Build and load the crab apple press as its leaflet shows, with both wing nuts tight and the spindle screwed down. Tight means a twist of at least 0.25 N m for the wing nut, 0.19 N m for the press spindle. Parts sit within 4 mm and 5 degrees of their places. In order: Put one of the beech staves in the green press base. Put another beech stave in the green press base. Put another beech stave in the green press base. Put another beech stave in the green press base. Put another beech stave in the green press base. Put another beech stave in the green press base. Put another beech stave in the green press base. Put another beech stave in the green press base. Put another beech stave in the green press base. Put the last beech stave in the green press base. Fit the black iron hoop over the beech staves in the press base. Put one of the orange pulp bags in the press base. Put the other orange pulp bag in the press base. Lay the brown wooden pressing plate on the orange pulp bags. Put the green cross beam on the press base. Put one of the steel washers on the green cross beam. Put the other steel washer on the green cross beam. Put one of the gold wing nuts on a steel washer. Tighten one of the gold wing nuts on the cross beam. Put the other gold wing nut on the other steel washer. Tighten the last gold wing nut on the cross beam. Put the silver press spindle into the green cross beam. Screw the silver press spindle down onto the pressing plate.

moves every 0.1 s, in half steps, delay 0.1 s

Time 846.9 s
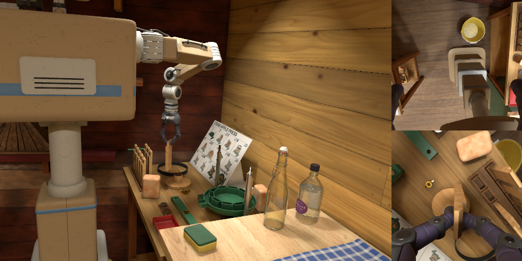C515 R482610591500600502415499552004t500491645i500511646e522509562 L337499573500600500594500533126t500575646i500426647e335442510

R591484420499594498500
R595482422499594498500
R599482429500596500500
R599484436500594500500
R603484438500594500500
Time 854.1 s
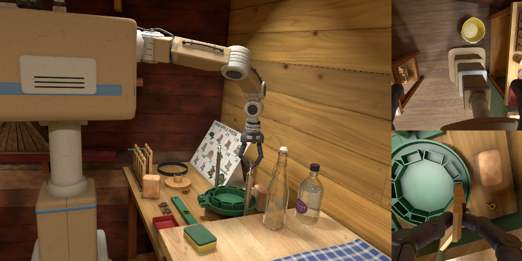C515 R564616548503600499600497502004t500490645i500510645e535513514 L337499573500600500594500533126t500575646i500426647e334441510

R499508498501502502500
R501508497
R501508497499500503500
R503508498501500504500
R503506498501500504500
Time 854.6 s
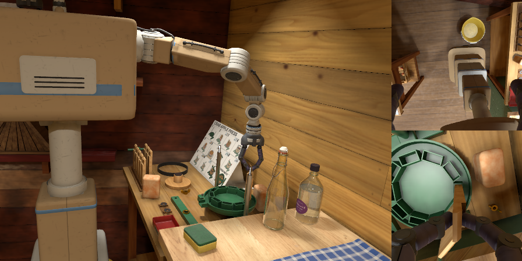C515 R565619548501600499600499501003t500490645i500510645e535515517 L337499573500600500594500533126t500575646i500426647e334441510

R503506498
R501506497e498518508
R498506497
R498508497
R498508497
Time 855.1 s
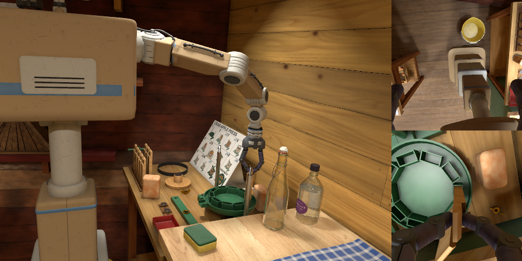C515 R565622548500600499600500501003t500490645i500510645e534518518 L337499573500600500594500533126t500575646i500426647e335442510

R499504498
hold
hold
Rt500518491
Rt500509496i500486494
Rt500499500i500500501e498510501
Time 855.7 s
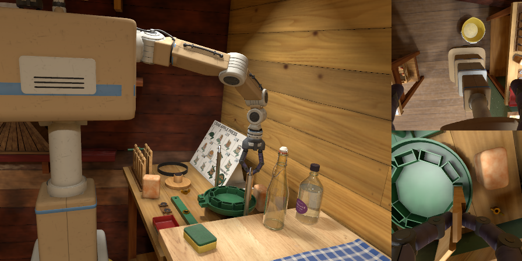C515 R565623548500600499600500501004t500490645i500510645e534519519 L337499573500600500594500533126t500575646i500426647e335442510

Rt500498500i500502500
Rt500497500i500505500
Rt500493500i500508501
R496498498t500492500i500510502
Rt500495500i500511502
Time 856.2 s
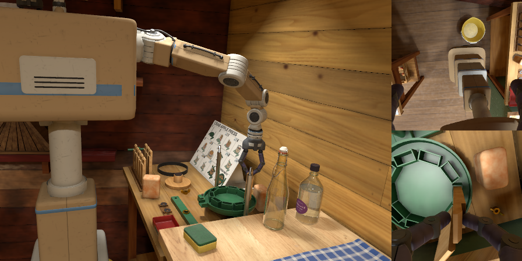C515 R565623548500600499600500501017t500481646i500515644e534520518 L337499573500600500594500533126t500575646i500426647e335442510

Ri500511503
Ri500504501
Ri500498500
Ri500496500
hold
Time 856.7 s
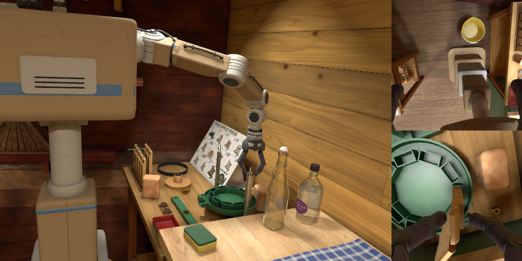C515 R565623548500600499600500501025t500480646i500521647e534520518 L337499573500600500594500533126t500575646i500426647e335442510

R498482497
R498464497
R488448496501492502500
R470432502501478502500
R441444509500456500500
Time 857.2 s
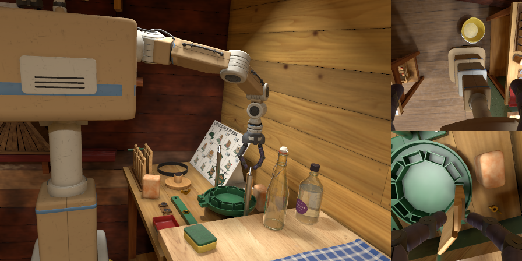C515 R563613549500600500600501509024t500480646i500520647e535513513 L337499573500600500594500533126t500575646i500426647e335442510

R411480516500430500500
R392502519500416500500e500494493
R384508522501410502500e501498504
R385508524499410503500e503498522
R386508521499410503500e503502537
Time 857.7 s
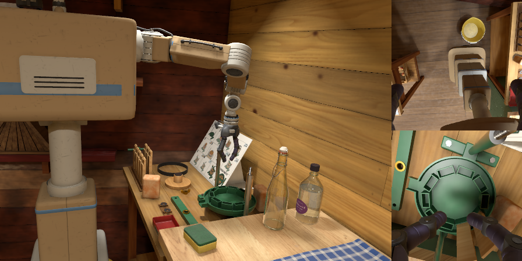C515 R535612555501600499567500575024t500480646i500520647e535510511 L337499573500600500594500533126t500575646i500426647e335442510

R387508523501412502500
R388508524501412502500
R388506529501408502500e497482604
R394506533501410502500e485480625
R390508538499410503500e470496633
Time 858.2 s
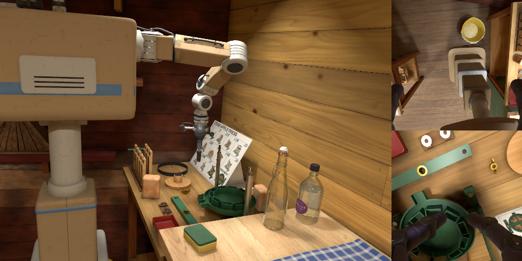C515 R506615563501600501488500599024t500480646i500520647e534508535 L337499573500600500594500533126t500575646i500426647e335441510

R390508542499410503500e457514627
R393508545499410503500e444520619
R396508550501408502500
R398508554501410502500
R403506557500412500500
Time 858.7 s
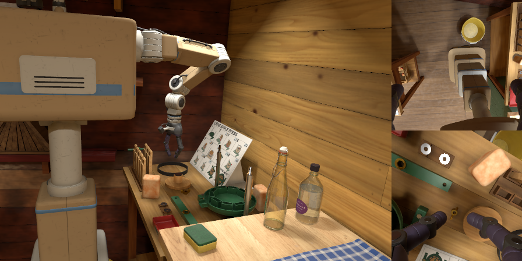C515 R477618576499600500417499556024t500480646i500520647e518513567 L337499573500600500594500533126t500575646i500426647e335441510

R404506562500410500500
R405506563501412502500e405506573
R410508560503416501500
R416510554503422501500
R437518539500442500500
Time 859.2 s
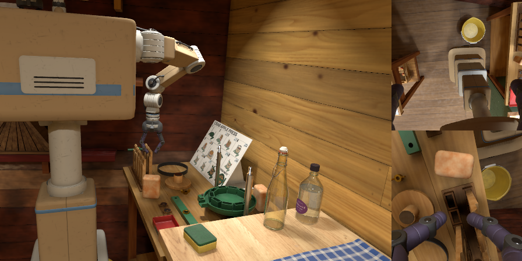C515 R453621593499600500402499479024t500480646i500520647e493515585 L337499573500600500594500533126t500575646i500426647e335441510

R465526520500466500500
R486524507503486501500
R497510499503496501500
hold
R499498496
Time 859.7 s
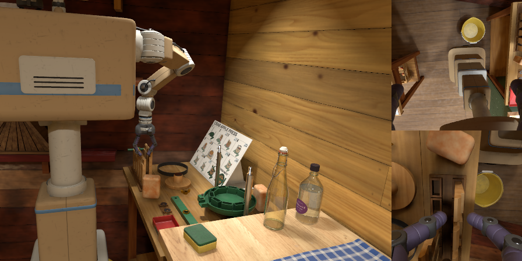C515 R448626596499600500407499464024t500480646i500520647e487518587 L337499573500600500594500533126t500575646i500426647e335441510

hold
hold
R499496498
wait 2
R501496497
hold
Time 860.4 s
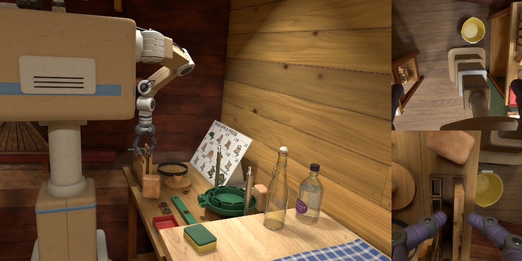C515 R448626597499600500407499464024t500480646i500520647e487518587 L337499573500600500594500533126t500575646i500426647e335441510

hold
R499500496
R499514496
R498530494
R498536494
R499534496
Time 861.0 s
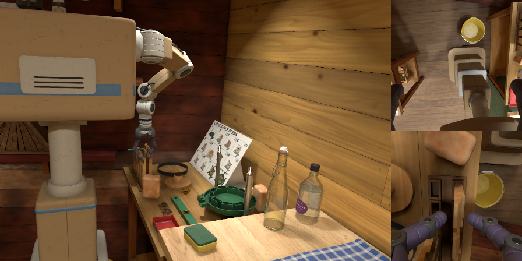C515 R448632596499600500407499464024t500480646i500520647e485522587 L337499573500600500594500533126t500575646i500426647e335441510

R499518498
hold
hold
hold
Rt500504500i500495500
hold
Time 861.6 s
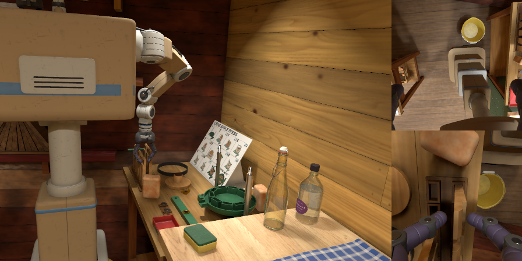C515 R448635596499600500407499464022t500481646i500519647e484524587 L337499573500600500594500533126t500575646i500426647e335441510

Rt500504501i500495500
Rt500504501i500495500
Rt500505500i500495500
Rt500506500i500494500
Rt500506500i500494500
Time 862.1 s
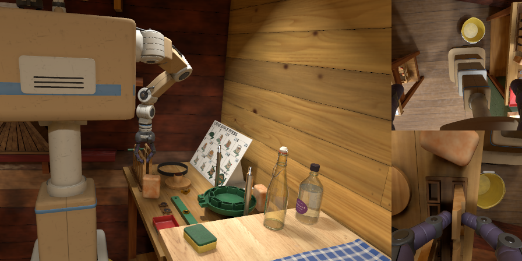C515 R448635596499600500407499464008t500488647i500512647e484524587 L337499573500600500594500533126t500575646i500426647e335441510

Rt500504498i500493497
Rt500511494i500481491
Rt500519489i500471483
Rt500521489i500470482
Rt500521489i500469482
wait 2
R499476496
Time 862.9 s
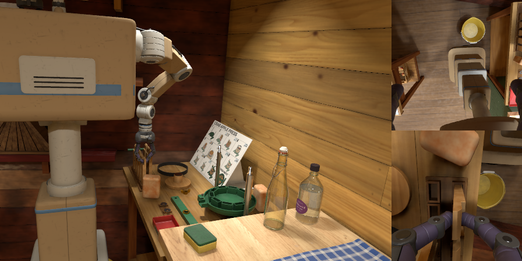C515 R448635596499600500407499464004t500490646i500510646e484524587 L337499573500600500594500533126t500575646i500426647e335441510

R499452496e505468507
R499426498
R502402496499504498500
R514388488499512498500
R531392478499524498500
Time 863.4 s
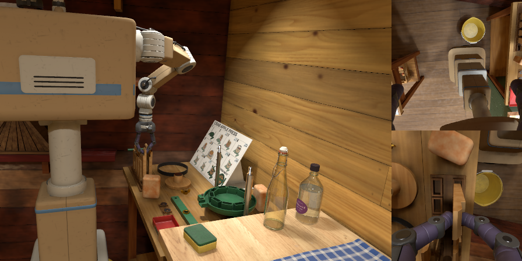C515 R449617596499600501406500466003t500490646i500510646e492511586 L337499573500600500594500533126t500575646i500426647e335441510

R558414465500546500500
R583438452500564500500e592470446
R598468442498574501500e596486428
R603490438498580501500
R601502439497580499500
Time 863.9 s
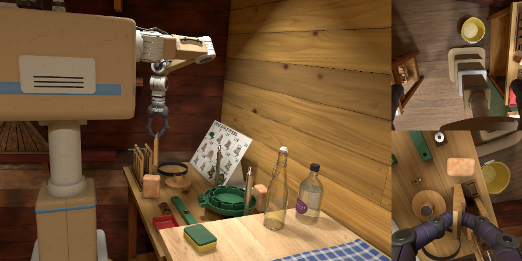C515 R468601585498600501401498517003t500490646i500510646e516505569 L337499573500600500594500533126t500575646i500426647e335441510

R603504438499582498500
R604504443500580500500
R608504445500582500500
R609504451500582500500
R610504458502580499500
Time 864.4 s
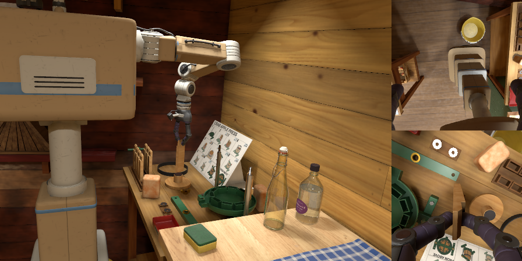C515 R497603570499600502441498581003t500490646i500510646e534508534 L337499573500600500594500533126t500575646i500426647e334441510

R613504463502582499500
R614504467502582499500
R614504475502582499500
R614504479502580499500
R615504483501578497500e497510478
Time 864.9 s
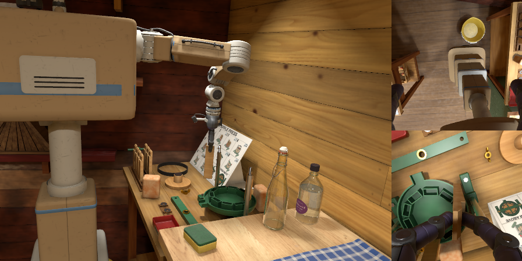C515 R529605562500600503515497599003t500490646i500510646e535508513 L337499573500600500594500533126t500575646i500426647e335442510

R615504486502578496500
R609506488502574496500
R597510489501566497500
R564520494501546497500
R532526497501522497500
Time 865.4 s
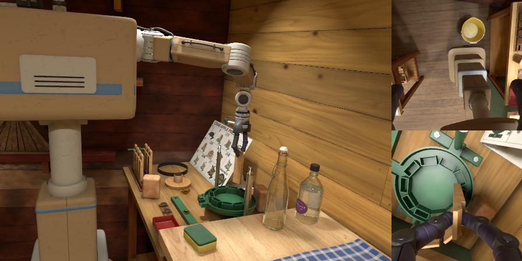C515 R558608558503600502573497568003t500490646i500510646e535511516 L337499573500600500594500533126t500575646i500426647e334441510

R509518499501508497500
R502504499
hold
hold
hold
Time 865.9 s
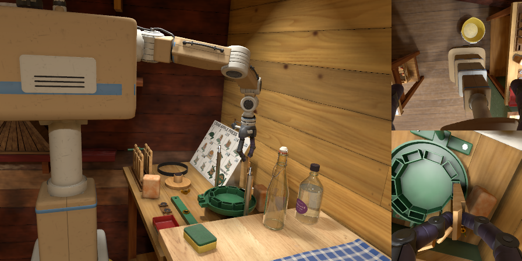C515 R561612559504600502578496563003t500490646i500510646e535512517 L337499573500600500594500533126t500575646i500426647e334441510

hold
hold
hold
R495496496
hold
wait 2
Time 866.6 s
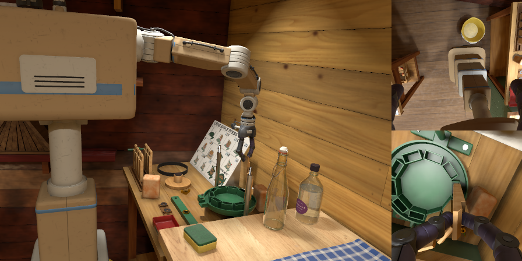C515 R560612559504600502578496563003t500490646i500510646e535512517 L337499573500600500594500533126t500575646i500426647e334441510

R498498497
R498502497
R498504497
R498504497
R498504497
R497504495502502499500
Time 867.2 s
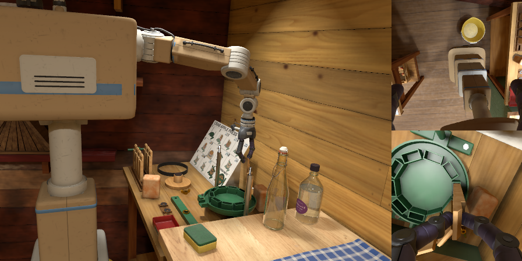C515 R560614558504600502578496563003t500490646i500510646e535513518 L337499573500600500594500533126t500575646i500426647e334441510

R497506495500502500500
R498506497
R500506500
R502508499501500502500
R501508497499500503500
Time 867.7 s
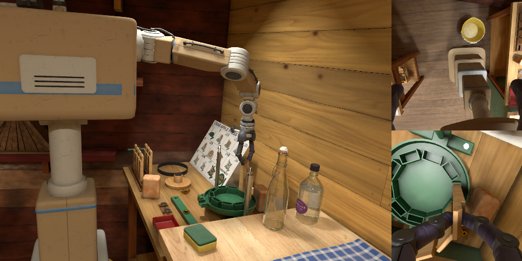C515 R561617559503600502578496562003t500490646i500510646e535514519 L337499573500600500594500533126t500575646i500426647e334441510

R499506498
R499506498
R501508497
R501506497
R498506497
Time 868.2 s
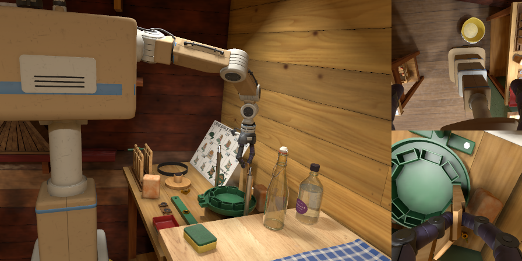C515 R561620559502600502578497562003t500490646i500510646e535516522 L337499573500600500594500533126t500575646i500426647e334441510

R498506497500500500500
R499508498
R498506497
R498500497
hold
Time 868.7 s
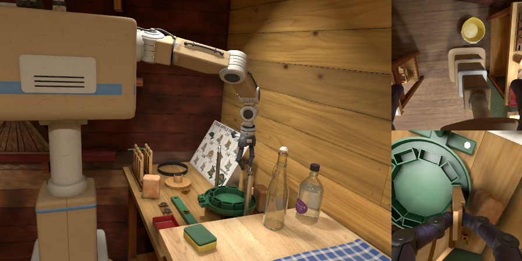C515 R561622559502600502578497562003t500490645i500510646e534517523 L336499573500600500594500533126t500575646i500426647e334441510

hold
R499496498
hold
hold
hold
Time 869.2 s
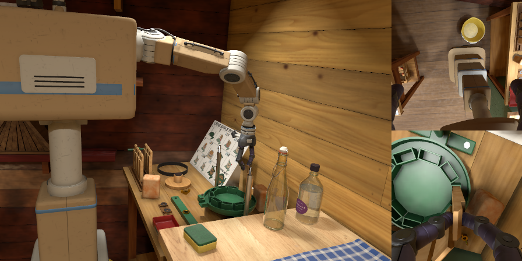C515 R561622559502600501578497562003t500490645i500510646e534517523 L337499573500600500594500533126t500575646i500426647e334441510

R498496497
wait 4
Rt500511495i500482491
R497500495t500501500i500498500
Rt500498500i500502500
Rt500496500i500504500
Rt500492499i500509499
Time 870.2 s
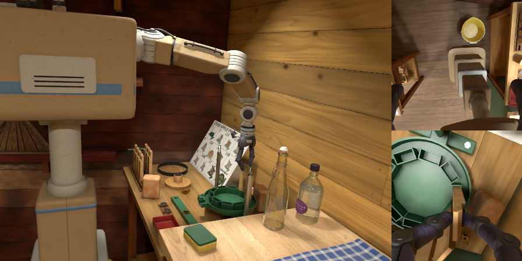C515 R561622559502600501578497562009t500487646i500513647e534517523 L337499573500600500594500533126t500575646i500426647e334441510

Rt500491500i500509500
Rt500495500i500506500
Ri500502500
hold
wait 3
R498486497
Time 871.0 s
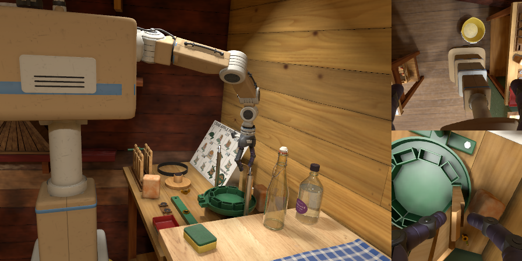C515 R561622559502600502578497562024t500479646i500520646e534517523 L337499573500600500594500533126t500575646i500426647e334441510

R498466497
R487448495498494501500
R464434493499480503500
R435440494501462502500
R402468495500444500500
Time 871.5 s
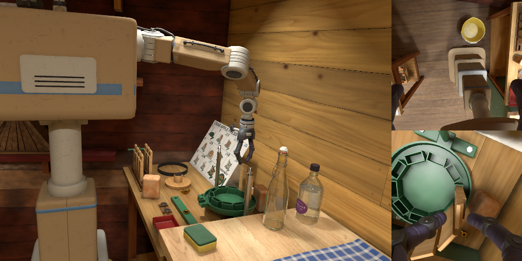C515 R556611559501600502571498570024t500480646i500520646e535510515 L337499573500600500594500533126t500575646i500426647e334441510

R381494497498432501500
R374502505498424501500e501500504
R375502516499422503500e502502528
R376502528499420503500e502500559
R384504537498422501500e498500589
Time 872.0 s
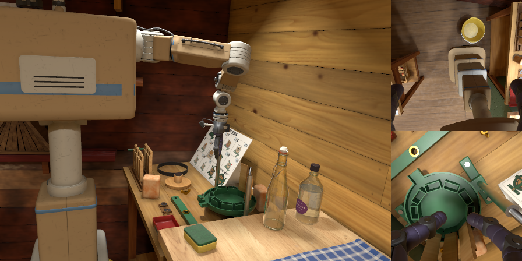C515 R525610561501600502513498599024t500480646i500520646e536509519 L337499573500600500594500533126t500575646i500426647e334441511

R389502550498420501500e491494616
R397500562499422503500e476488634
R401504571499426503500
R404504579501426502500
R410502584500426500500
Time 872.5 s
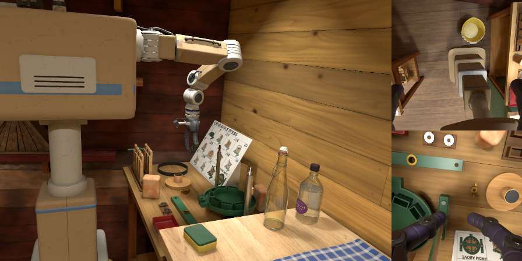C515 R496612578499600501444499583024t500480646i500520646e528508553 L337499573500600500594500533126t500575646i500426647e334441510

R414502587500428500500
R415502588500428500500
R415500588500428500500
R416500585500428500500
R412502588503426501500e393500574
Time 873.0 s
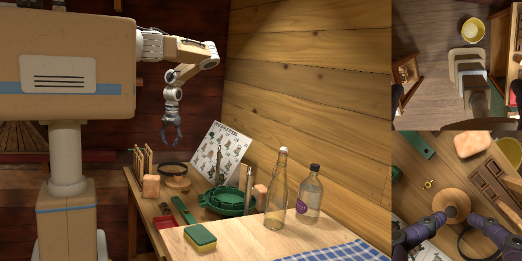C515 R473613602499600499404499528024t500480646i500520646e505510579 L337499573500600500594500533126t500575646i500426647e334441510

R416502585503428501500
R422512581503434501500
R434538566502444499500
R455554544502462499500
R478552520503482501500
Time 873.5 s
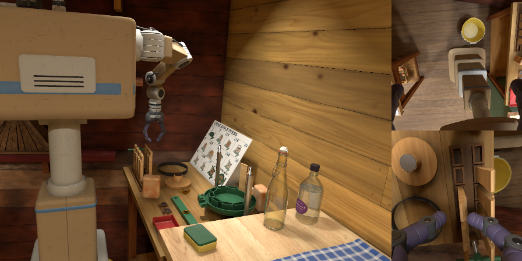C515 R453620624500600499405499469024t500480646i500520646e476515590 L336499573500600500594500533126t500575646i500426647e334441510

R497538502504494499500
R504518495
hold
R499498496
hold
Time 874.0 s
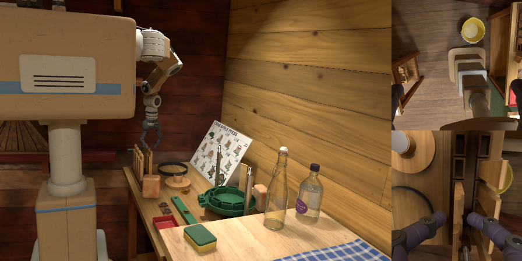C515 R452627626500600500407500464024t500480646i500520646e473520590 L337499573500600500594500533126t500575646i500426647e334441510

hold
hold
hold
hold
R501496494
hold
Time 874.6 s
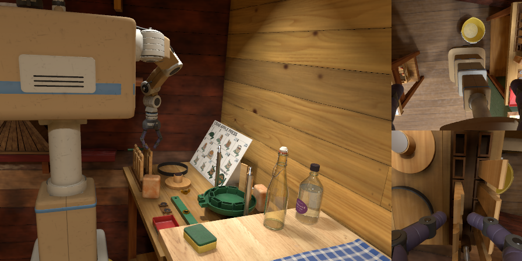C515 R451627626500600500407500464024t500480646i500520646e474520590 L337499573500600500594500533126t500575646i500426647e334441510

hold
R499496496
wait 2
R499508496
R501522497
R499530498
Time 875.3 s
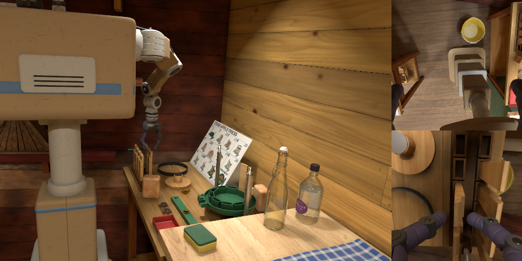C515 R452630625500600500407500464024t500480646i500520646e473522590 L337499573500600500594500533126t500575646i500426647e334441510

R499530496
R498518497
R499504496
hold
hold
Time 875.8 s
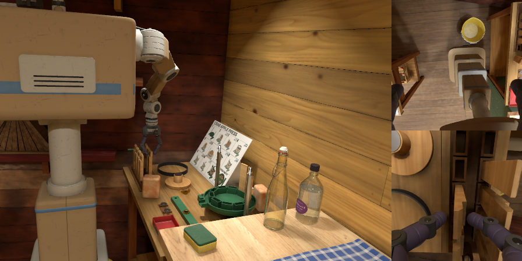C515 R452635625500600500407500464024t500480646i500520646e470526589 L337499573500600500594500533126t500575646i500426647e334441510

Rt500504500i500496500
Ri500495500
Rt500504500
Rt500504500i500495500
Rt500504500i500495500
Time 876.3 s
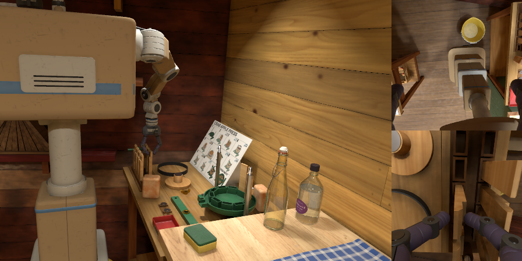C515 R452635625500600500407500464014t500485646i500515647e470526589 L337499573500600500594500533126t500575646i500426647e334441510

Rt500504500i500495500
Rt500504500i500495500
Rt500502500i500499500
Rt500506497i500489495
Rt500513493i500478488
Rt500520489i500470482
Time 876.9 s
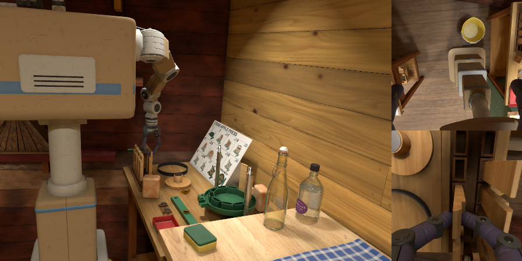C515 R452635625500600500407500464005t500489645i500511646e470526589 L337499573500600500594500533126t500575646i500426647e334441510

Rt500519490i500471483
hold
hold
R499476496
R501454494500502500500
R510430486500508500500
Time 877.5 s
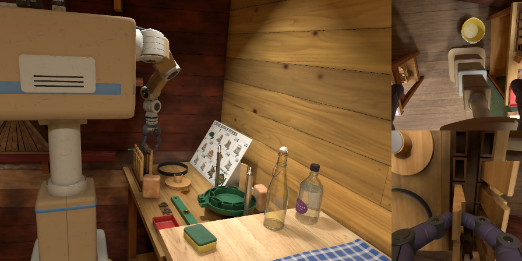C515 R452631625500600500406500465004t500490645i500510646e473522590 L337499573500600500594500533126t500575646i500426647e334441510

R524418471500516500500
R547438448498532501500
R568462423498548501500
R580472412498556501500
R581476410498558501500
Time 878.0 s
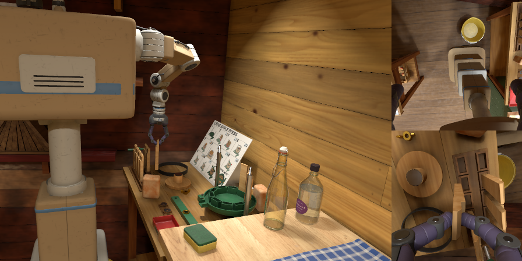C515 R466617611499600501400499497004t500490645i500510646e499512583 L337499573500600500594500533126t500575646i500426647e334441510

R579476411497558502500
R578476412498558501500
R576478413498556501500
R579478411498556501500
R580476412498556501500
